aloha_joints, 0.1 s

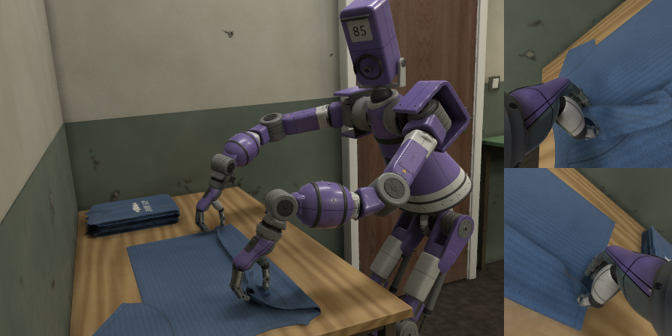R joints 107 41 -103 69 -105 51 -142, 621 -255 830, -24 1 -97, 97 -2 -24, 41, tips 15 19 124, 21 75 125, 4 75 125, -13 76 121. L joints 78 24 -29 55 34 -69 7, 675 268 839, -13 1 -99, -99 3 13, 42, tips 15 -19 125, 21 -75 126, 4 -75 125, -12 -76 122. Torso joints 426. Base. Camera 1013 1213 1361, -34 -91 -21, -93 36 -7
[1.363, 0.418, -0.508, 0.966, 0.594, -1.203, 0.114, 0.44, 0.015, -0.019, 0.125, 0.021, -0.075, 0.126, 0.004, -0.075, 0.125, -0.012, -0.076, 0.122, 1.872, 0.715, -1.790, 1.212, -1.829, 0.889, -2.479, 0.43, 0.015, 0.019, 0.124, 0.021, 0.075, 0.125, 0.004, 0.075, 0.125, -0.013, 0.076, 0.121, 0.426, 0.000, 0.000, 0.000]

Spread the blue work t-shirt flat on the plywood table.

[1.354, 0.422, -0.505, 0.979, 0.592, -1.195, 0.119, 0.44, 0.015, -0.019, 0.125, 0.021, -0.075, 0.126, 0.004, -0.075, 0.125, -0.012, -0.076, 0.122, 1.872, 0.724, -1.793, 1.228, -1.849, 0.875, -2.460, 0.44, 0.015, 0.018, 0.124, 0.021, 0.076, 0.125, 0.004, 0.075, 0.125, -0.013, 0.076, 0.121, 0.426, 0.000, 0.000, 0.000]
